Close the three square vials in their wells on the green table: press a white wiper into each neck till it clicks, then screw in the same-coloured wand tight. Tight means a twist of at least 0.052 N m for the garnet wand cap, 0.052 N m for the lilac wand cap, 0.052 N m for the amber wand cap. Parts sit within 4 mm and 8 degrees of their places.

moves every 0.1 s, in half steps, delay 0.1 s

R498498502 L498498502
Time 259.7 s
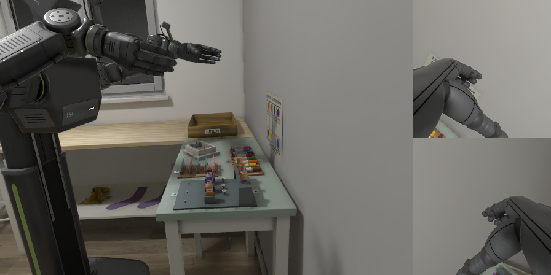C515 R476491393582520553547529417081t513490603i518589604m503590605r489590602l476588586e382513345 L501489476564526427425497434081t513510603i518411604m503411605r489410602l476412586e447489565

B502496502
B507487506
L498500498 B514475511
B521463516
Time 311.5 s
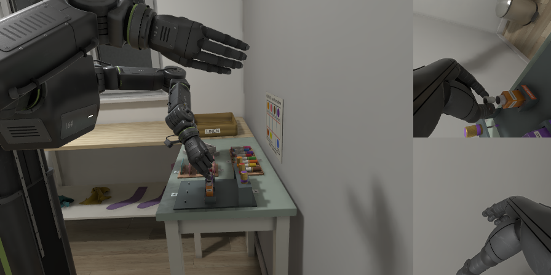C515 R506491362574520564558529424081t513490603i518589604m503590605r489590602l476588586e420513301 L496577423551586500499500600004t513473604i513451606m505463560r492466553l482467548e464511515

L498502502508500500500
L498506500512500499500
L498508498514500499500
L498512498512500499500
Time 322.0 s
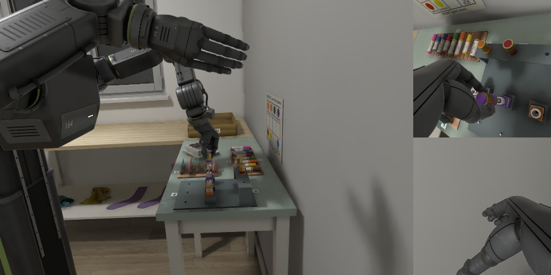C515 R506491362574520564558529424081t513490603i518589604m503590605r489590602l476588586e420513301 L496569439485596478444473421008t513474605i513444605m506463554r492465548l482465544e468480492

L494542504502388500500e515532455
L494538502500400500500e512532465
L494532502500422500500e505506454
L496524502500444500500e495480442
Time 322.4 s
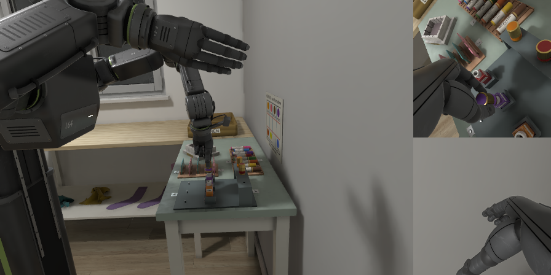C515 R506491362574520564558529424081t513490603i518589604m503590605r489590602l476588586e420513301 L496576439500596473499473404008t513474605i513444605m506463554r492465548l482465544e471484484

L498512502500466498500e493472448
L500504502500484498500
hold
L498500504
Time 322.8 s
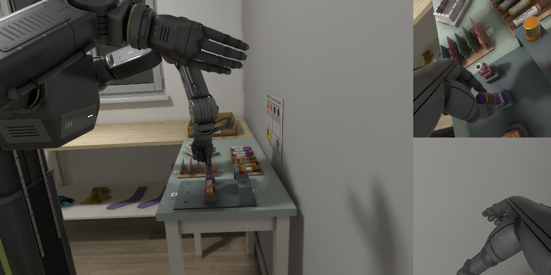C515 R506491362574520564558529424081t513490603i518589604m503590605r489590602l476588586e419513301 L496578439505596474517473405008t512474605i513444605m506463554r492465548l482465544e470481477

hold
hold
L498500502500528500500e503512514
L500500502500558500500e506520530
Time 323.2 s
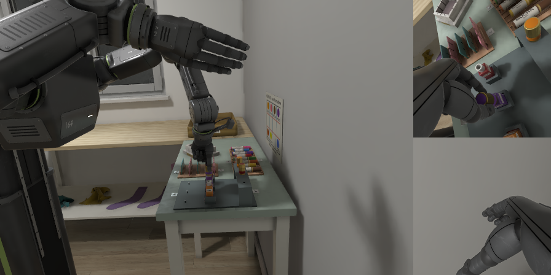C515 R506491362574520564558529424081t513490603i518589604m503590605r489590602l476588586e419513301 L496578439505596474517473405008t512474605i513444605m506463554r492465548l482465544e470480476

L502500502500596500500e507528552
L504500500500622500500e504528564
L502500500500640500500e502530572
L502500498500646500500
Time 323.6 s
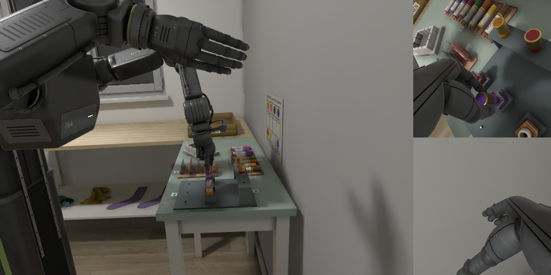C515 R506491362574520564558529424081t513490603i518589604m503590605r489590602l476588586e420513301 L496578439494596474477473406008t513474605i513445605m506463554r492465548l482465544e471483483

L500500498498650500500e494522576
L500500496498650500500e489532588
L498500498498650500500
L498500498498650498500e484534579
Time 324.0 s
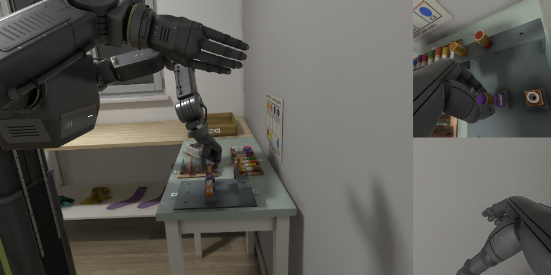C515 R506491362574520564558529424081t513490603i518589604m503590605r489590602l476588586e419513301 L496578439476596486417473452008t513474605i513444605m506463554r492465548l482465544e470487494

L498500498498650498500
L496500498498650500500
L496500498498650500500e488522543
L496500500498650500500e490532537
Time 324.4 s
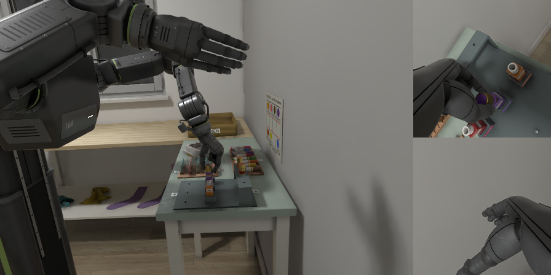C515 R506491362574520564558529424081t513490603i518589604m503590605r489590602l476588586e420513301 L496578439474596511411472537008t513474605i513444605m506463554r492465548l482465544e467491505

L496500500498650500500
L496500502498652500500
L496500502498652500500
L496500500496652500500
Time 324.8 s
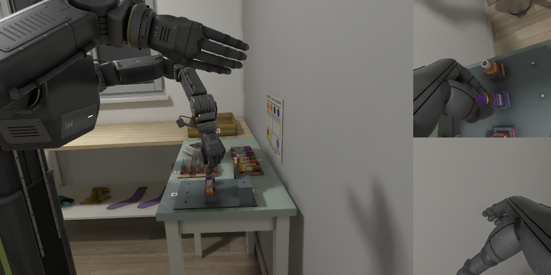C515 R506491362574520564558529424081t513490603i518589604m503590605r489590602l476588586e420513301 L496578439487596525458472586008t513474605i513445605m506463554r492465548l482465544e466496510

L494500500496652502500e513552477
L494500502498652502500
L494500504498652502500e519522451
L494500504498652502500e521510441
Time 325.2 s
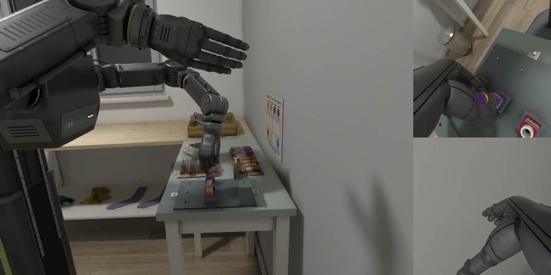C515 R506491362574520564558529424081t513490603i518589604m503590605r489590602l476588586e420513301 L497578439512596525543473586008t513474605i513445605m506463554r492465548l482465544e468504508

L496500504498652502500e522482427
L496500504498652502500e521456419
L498500504500652500500e517442415
L498500506500652500500e513444417
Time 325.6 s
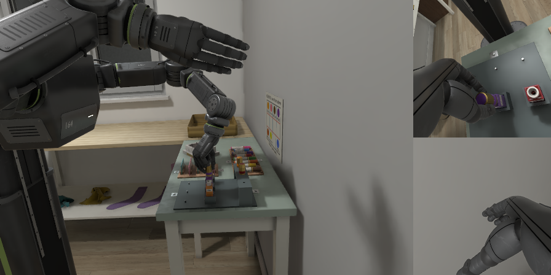C515 R506491362574520564558529424081t513490603i518589604m503590605r489590602l476588586e419513301 L496579439524596510590474536008t513474605i513445605m506463554r492465548l482465544e471503498

L500500506500650500500e506450428
L502500508502648500500
L502500506502632500500e500474462
L502500506502612500500
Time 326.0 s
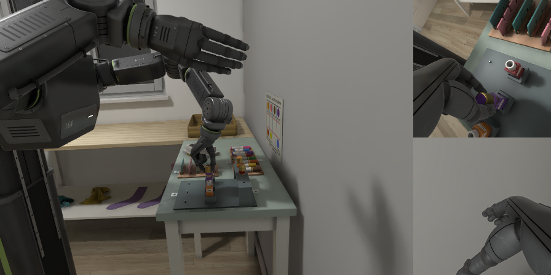C515 R506491362574520564558529424081t513490603i518589604m503590605r489590602l476588586e420513301 L496579439523596486583473451008t513474605i513445605m506463554r492465548l482465544e472494487

L500500504500574500500
hold
L498500502500516500500
hold
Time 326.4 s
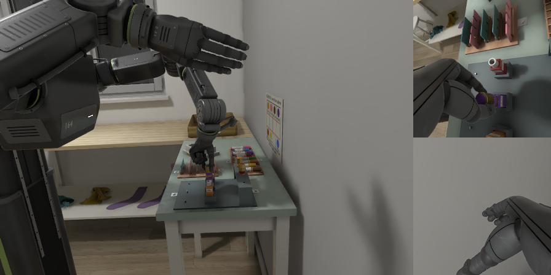C515 R506491362574520564558529424081t513490603i518589604m503590605r489590602l476588586e420513301 L496579439516596479557474422008t513474605i513445605m506463554r492465548l482465544e472492484

hold
hold
L498500502500498498500t500496499i501503499
Lt500499500i500501500
L498500504500496500500t500501500i500499500
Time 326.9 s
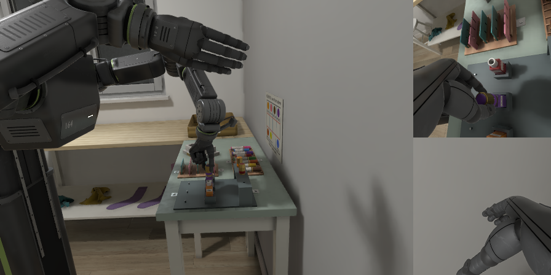C515 R506491362574520564558529424081t513490603i518589604m503590605r489590602l476588586e420513301 L496579439516596479556474422008t513474605i513445605m506463554r492465548l482465544e472492484

L498500504500492500500t500502500i500498500
L496500504500468500500t500502500i500498500
L496498502498440498500t500503500i500497500e500504508
L494498500498406498500t500503500
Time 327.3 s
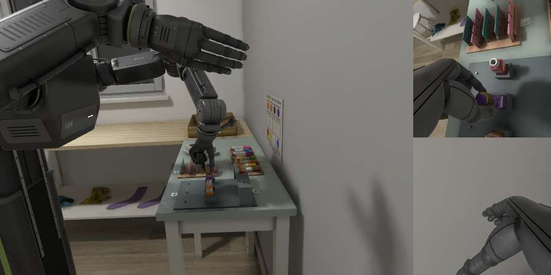C515 R506491362574520564558529424081t513490603i518589604m503590605r489590602l476588586e420513301 L496579439518596480563474427011t513476605i513443605m506463554r492465548l482465544e472492485

L494498498498378498500t500503500i500499500e499506518
L494498496498362500500t500504500m500500502r500500501l500500501
L496498496500354500500m500500505l500500502e496504532
L498498496500352500500i500499501r500501505l500502504
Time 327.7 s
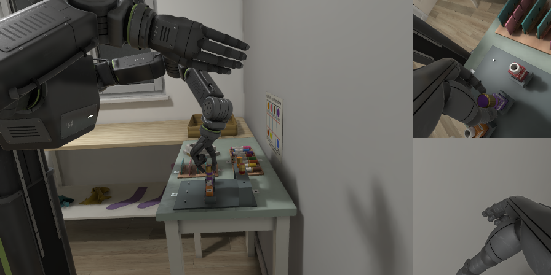C515 R506491362574520564558529424081t513490603i518589604m503590605r489590602l476588586e420513301 L496579439527596494594472479016t513480605i513441605m506463555r492465549l482465544e472493487

L500498496500352498500m500500505l500501503e491506552
L500498496500350498500i500499500m500500504e489512561
L500498496500350498500r500500502l500500501
L502498498498350498500r500500502l500500501
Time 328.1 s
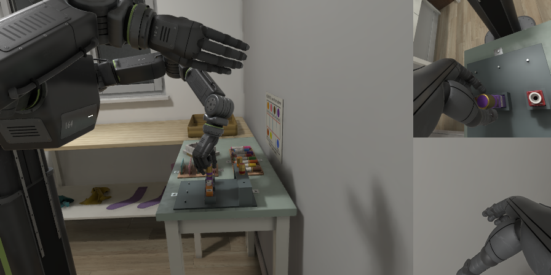C515 R506491362574520564558529424081t513490603i518589604m503590605r489590602l476588586e419513301 L496579439523596517579471554018t513482605i513440605m506463561r492466553l482466548e471494495

L502498498498352498500m500500501e483488549
L502498498498352498500l501501502e483496549
L504498500498350500500e486504543
L504498500498350500500e486508541
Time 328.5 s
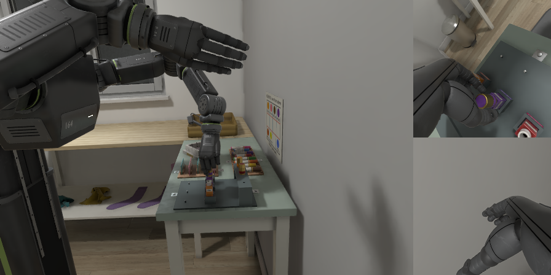C515 R506491362574520564558529424081t513490603i518589604m503590605r489590602l476588586e419513301 L497579439505595529515470594018t513482605i513440605m506463562r492466555l482467549e469493503

L504498502498350500500e491504526
L504498502498350498500
L504496502498348496500
L504498502498348496500
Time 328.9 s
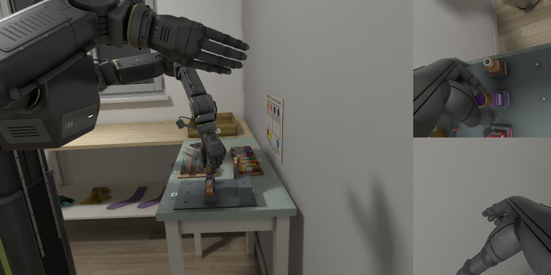C515 R506491362574520564558529424081t513490603i518589604m503590605r489590602l476588586e420513301 L496579440482595524442470575018t513482605i513440605m506463562r492466555l482467550e467493507

L504498504498348496500e509500476
L502498504498348496500
L502498506498350496500e514506463
L498498508500350498500e517506451
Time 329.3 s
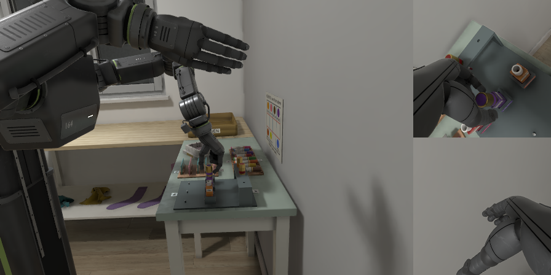C515 R506491362574520564558529424081t513490603i518589604m503590605r489590602l476588586e420513301 L497579439471596506406471518018t513482605i513440605m506463562r492466555l482467550e468492505

L498498508500350498500e517498441
L496498508500350498500e516486431
L494500506502350498500e512472425
L492500506502350500500e509466418
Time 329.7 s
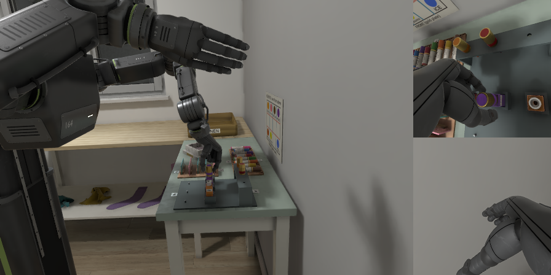C515 R506491362574520564558529424081t513490603i518589604m503590605r489590602l476588586e419513301 L497579439478596481428471436018t513482605i513440605m506463562r492466555l482467550e470492497

L492498506502352500500e506474430
L492498504502368500500e503484448
L490498501502390500500e494456428
L494498502500426500500e490448427
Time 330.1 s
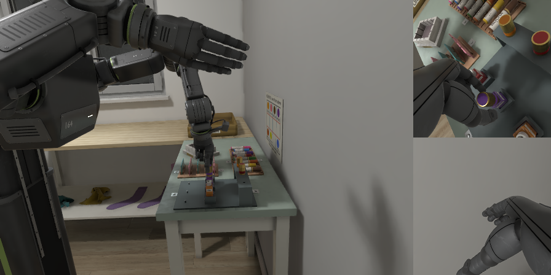C515 R506491362574520564558529424081t513490603i518589604m503590605r489590602l476588586e419513301 L496579440498596472494471404018t513482605i513440605m506463562r492466555l482467550e471488486

hold
L500496502500482500500
hold
hold
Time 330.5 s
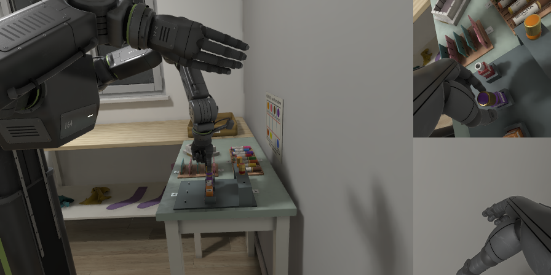C515 R506491362574520564558529424081t513490603i518589604m503590605r489590602l476588586e419513301 L496579439505596472517472406018t513482605i513440605m506463562r492466555l482467550e470481478

hold
hold
L500500502500502500500t500494500i500504500
L500500502500504500500e502508506
Lt500494500i500504500e503512510
